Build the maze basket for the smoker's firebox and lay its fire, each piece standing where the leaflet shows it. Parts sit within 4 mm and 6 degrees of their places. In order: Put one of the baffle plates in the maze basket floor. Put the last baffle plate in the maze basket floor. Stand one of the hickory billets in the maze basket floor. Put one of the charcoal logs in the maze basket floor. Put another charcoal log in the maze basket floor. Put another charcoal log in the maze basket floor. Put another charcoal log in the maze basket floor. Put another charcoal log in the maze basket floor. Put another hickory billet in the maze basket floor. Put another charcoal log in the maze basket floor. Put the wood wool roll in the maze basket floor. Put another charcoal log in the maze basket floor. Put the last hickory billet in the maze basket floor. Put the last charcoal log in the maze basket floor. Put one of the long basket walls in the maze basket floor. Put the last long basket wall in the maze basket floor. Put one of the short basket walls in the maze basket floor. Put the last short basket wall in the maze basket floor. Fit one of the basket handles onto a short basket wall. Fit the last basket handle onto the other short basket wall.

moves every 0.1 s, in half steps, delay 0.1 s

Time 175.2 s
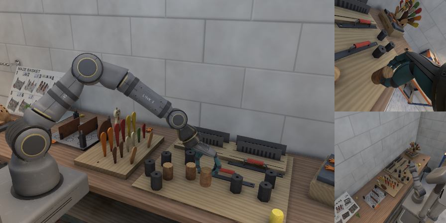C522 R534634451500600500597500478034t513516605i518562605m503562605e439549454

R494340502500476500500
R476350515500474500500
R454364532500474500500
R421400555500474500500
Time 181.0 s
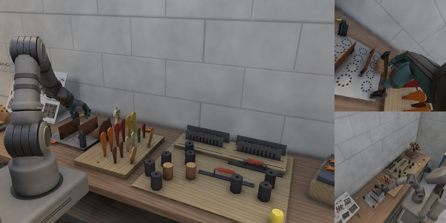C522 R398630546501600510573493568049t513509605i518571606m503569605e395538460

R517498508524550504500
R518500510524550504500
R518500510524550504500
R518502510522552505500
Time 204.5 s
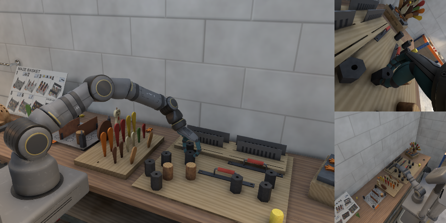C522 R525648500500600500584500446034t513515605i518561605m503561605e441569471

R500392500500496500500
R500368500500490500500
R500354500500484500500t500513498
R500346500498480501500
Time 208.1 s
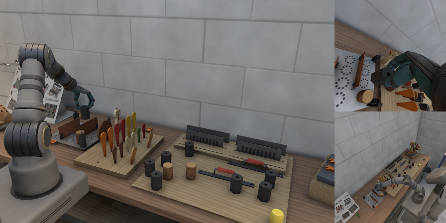C522 R402624556502600498586499552034t512515604i517561605m503561605e395546471

hold
R503512498
R502502499t499513497i501491498m500495498
hold
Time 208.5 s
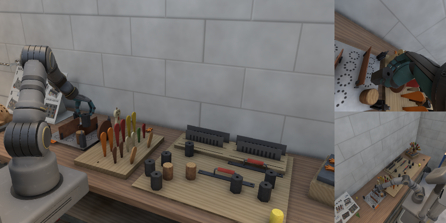C522 R402630556501600499584500555034t512515604i517561605m503561605e395546472

hold
R503508498500498500500
R505520497
R507538496497496499500t502513498i499492499
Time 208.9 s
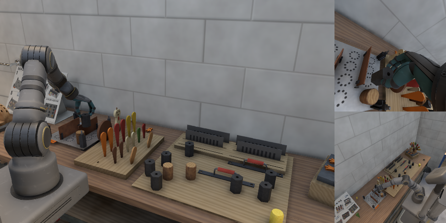C522 R402630556501600499584500555034t511515604i519560605m503561605e395546472

R505554497
R502564499500498500500
R502568499
R502562499
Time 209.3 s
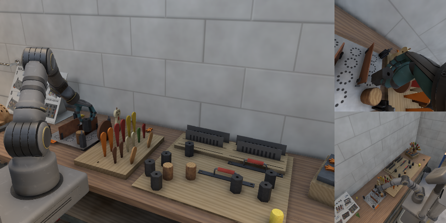C522 R402638556502600498583500556034t511515604i518560606m503561605e394550475

R502552499
R502540499
R502528499500500500500t501510499i500494499m500496499
R502516499t500503500i500498500m500499500
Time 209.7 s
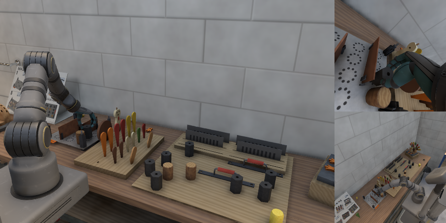C522 R402646556502600498583500556034t512515604i518560606m503561605e393553477

Rt500499500i500501500m500501500
Rt500499500i500501500
Rt500498500i500502500m500502500
Rt500498500i500503500m500503500
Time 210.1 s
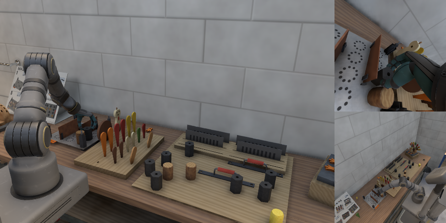C522 R402648555502600498583500556037t511513604i518562606m503562605e393553478

Rt500497500i500503500m500503500
Rt501499500i500504500
Rt501501500m500502500
hold
hold
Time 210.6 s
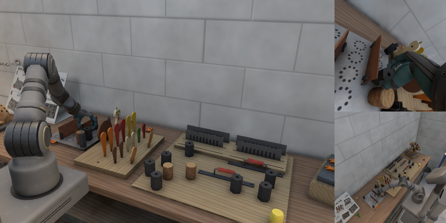C522 R402648555502600498583500556042t512512604i518567606m503566605e393553478

Rt501501500
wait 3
R502478499
R504456500
R514424496500504500500
R531406492500508500500t500497500i500503499m500503500
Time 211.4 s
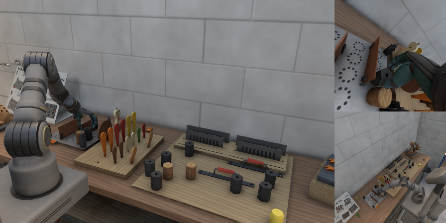C522 R403643555502600498583500556042t513512604i518567606m503566605e394551476

R559400484500514500500t500496500i500504499m500504500
R588404477500516500500
R611414469500518500500
R626422467500520500500
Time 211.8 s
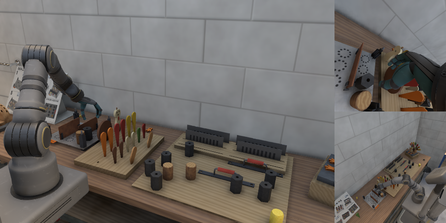C522 R413628553501600499587499549049t512509604i518570605m503570605e398544469

R633432463500520500500
R636438463501522502500
R640446463500520500500
R642454462500520500500
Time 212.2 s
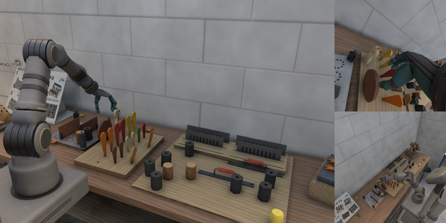C522 R433619547501600499592500540050t512508604i518570605m503570605e404540463

R644466462500520500500
R646476461500520500500
R648488460500522500500
R648500460500520500500
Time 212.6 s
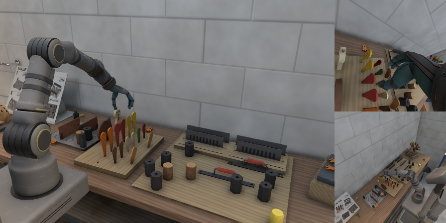C522 R455614542501600499595500530050t512508604i518570605m503570605e409539461

R648514460500520500500
R646526461502520499500
R643536461502520499500e560532519
R642546462502522499500
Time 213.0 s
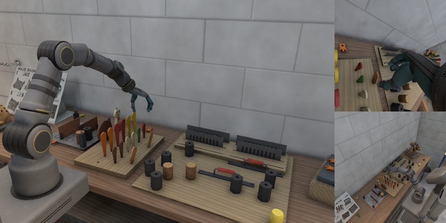C522 R474616536500600499598500521050t512508604i518570605m503570605e414541463

R637556462502520499500
R634560464502520499500
R625560465502520499500
R615556469503520501500
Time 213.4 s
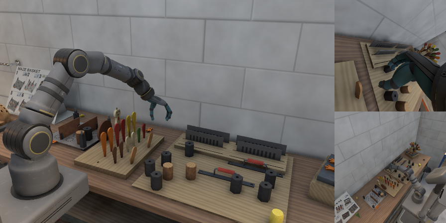C522 R497626530500600499600500509050t512508604i518571605m503570605e426550468

R599548473500518500500
R580540477500516500500
R554526484500512500500
hold
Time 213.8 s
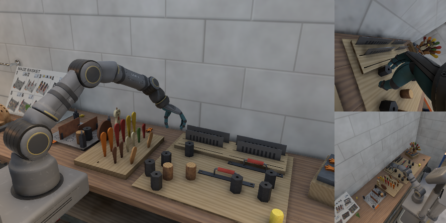C522 R510632527499600499600501500050t512508604i518571605m503570605e434559470

hold
hold
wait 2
B500499500
B500490500
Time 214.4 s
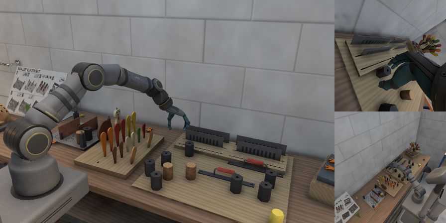C522 R512633526500600499600500498050t512508604i518571605m503570605e435560470

B500476500
B500463500
R507502496 B500461499
B500470499
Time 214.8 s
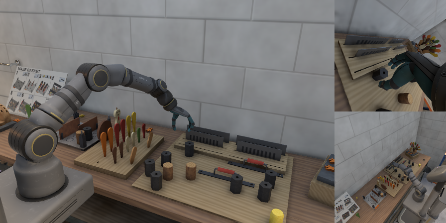C522 R521633522500600499600500498050t512508604i518571605m503570605e446560465

hold
hold
hold
hold
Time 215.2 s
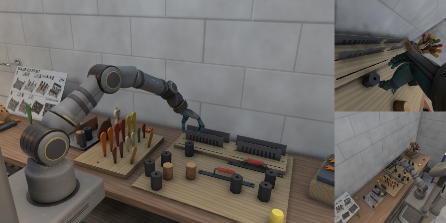C522 R526633520500600499600500498050t512508604i518571605m503570605e449560464

hold
R500522500
R498546504502502499500
R498570504
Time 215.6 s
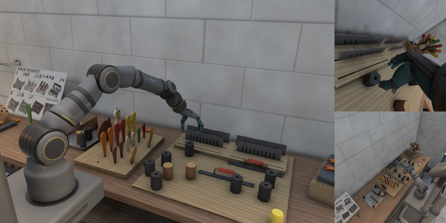C522 R526634519500600499600500498050t512508604i518571605m503570605e449561464

R498578504t500504500i500496500m501497500
R498572501t500506500i500494500m501495500
R500558500m500495500
R502538499t500505500i500495500m500495500
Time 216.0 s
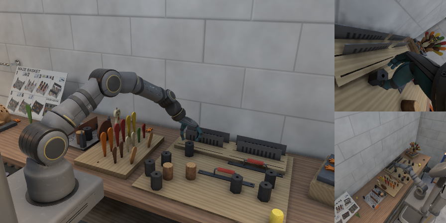C522 R526644520500600500600500497044t513511604i518567605m504568605e450564467

Rt500504500i500495500m500495500
Rt500499500m500495500
Ri500496500m500495500
Rt500503500i499500500m500501500
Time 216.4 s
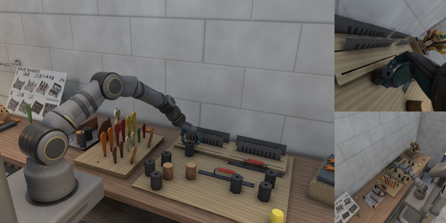C522 R526649520500600500600500497036t512513605i518562605m504562605e450567468

Rt501510499i499498500m500501500
R499496498t501514498i500496499m500499499
R500478500t501513498i500494499m500497499
R500452500t501512498i500491499m500494499
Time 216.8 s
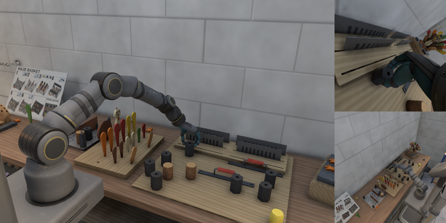C522 R526649520500600500600500497035t513515604i517562605m503563605e450567468

R500418500500498500500
R496390500t500512498
R483372506500492500500
R462366515500488500500
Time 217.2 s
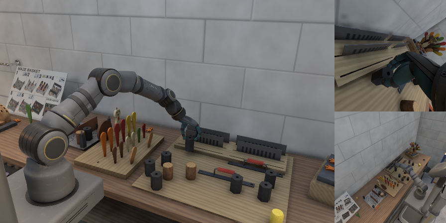C522 R525637520500600500600500498034t513516604i518562606m503562605e448560464

R432374524498484501500
R406390534498484501500
R385408543498482501500
R374422547500482500500
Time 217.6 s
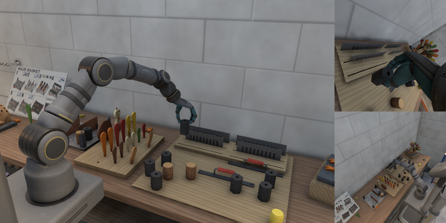C522 R516619524500600500600500506034t512516604i518561606m503562605e441550460

R369432551500482500500
R364438551498482501500
R362444552498482501500
R359452554498482501500
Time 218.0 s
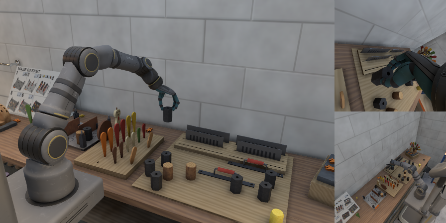C522 R496608532500600500599500515034t512516604i518561606m503562605e431543458

R357462555500482500500e460484493
R356472554500482500500
R355484555498482501500
R355492555498482501500
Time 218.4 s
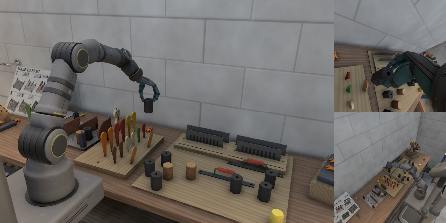C522 R477603539501600500597500523034t512516604i518561606m503562605e426541457

R354504558498480501500
R356518556500480500500
R357530555500480500500
R361542553500482500500
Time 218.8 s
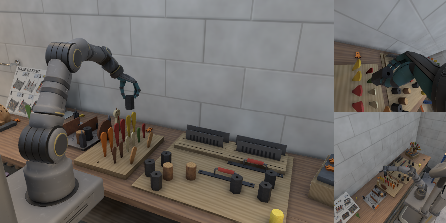C522 R452603549501600499594500534034t512516604i518561606m503562605e419543461

R362550552500482500500
R364556551501482502500
R366560550501482502500
R368564549501482502500
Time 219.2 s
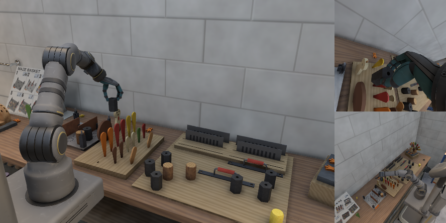C522 R431611557501600499590500543034t512516604i518561606m503562605e413549467

R379568544500482500500
R393572540500482500500
R420574530500484500500
R445568521500486500500
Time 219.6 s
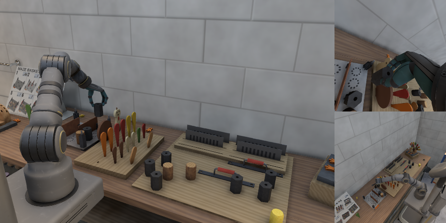C522 R413621564501600499586500551034t512516604i518561606m503562605e406557474

R470550512
hold
hold
hold
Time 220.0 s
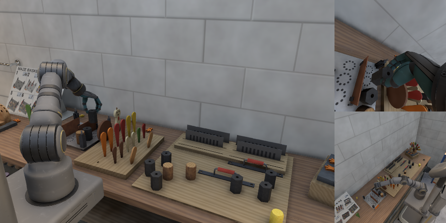C522 R407629566501600499583500555034t512516604i518561606m503562605e404561476

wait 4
R503498498
hold
hold
R503498498
hold
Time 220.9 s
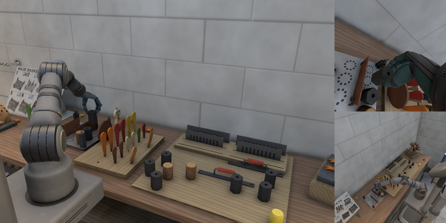C522 R407629566501600499583500555034t512516604i518561606m503562605e404561476

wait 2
R504508500504502502500
R506522501507502503500
R506540501507502503500
R504556500
R503564501
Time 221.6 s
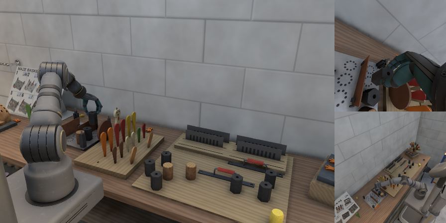C522 R408633566500600501584499554034t512516604i518561606m503562605e404561476

R502568499
R502562499
R502552499
R502540499
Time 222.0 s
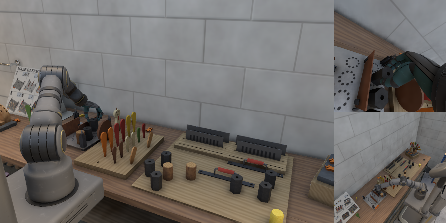C522 R408642566500600502584499554034t512516604i518561606m503562605e403564478

R502528499t500509499i500494499m500497499
Rt500503500i500498500m500499500
Rt500499500i500501500m500501500
Rt500499500i500502500
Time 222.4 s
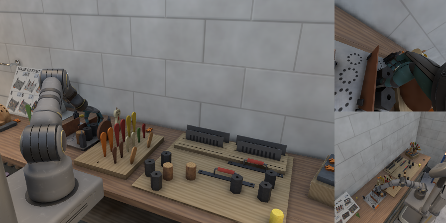C522 R408647566500600502584499554035t512514605i518562606m503562606e403567479

Rt500499500i500502500m500502500
Rt500498500i500503500m500503500
Rt500497500i500503500m500504500
hold
Rt500499500i500502500
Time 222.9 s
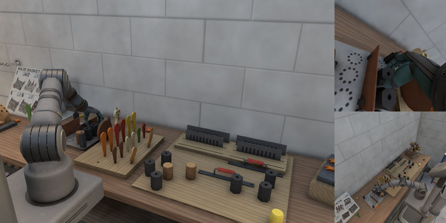C522 R408648566500600502584499554042t512512605i518565606m503566606e403567479

hold
Rt501501500
Rm500499500
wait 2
R503476501
R503450501t500498500i500502500m500503500e512476490
R502414499t500496500i500504500m500504500
R503386498
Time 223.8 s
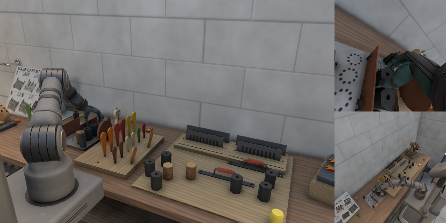C522 R408644566500600502584499554044t513511605i518568606m503568606e404564478

R502364499
R507352496
R519352485
R541364471
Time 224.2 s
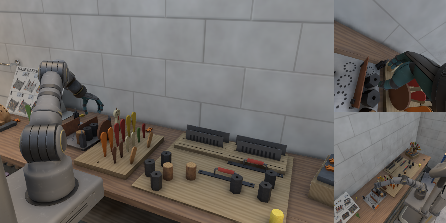C522 R408624566500600502584499554050t513508605i518571606m503570606e406556474

R572398449
R601434431
R620468416
R630486410
